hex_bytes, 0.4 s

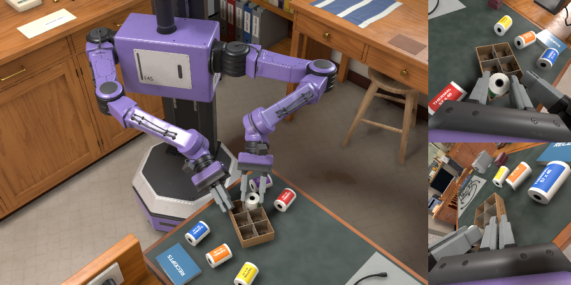R 3 1046 767, 46 37 -81, -82 53 -23, 7. L 73 1027 782, -12 64 -76, -99 0 15, 39. Camera 1087, -2 72 70, 100 3 0

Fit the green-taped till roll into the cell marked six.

80F7FB802800800800E9D81E8037DA8008008006D4
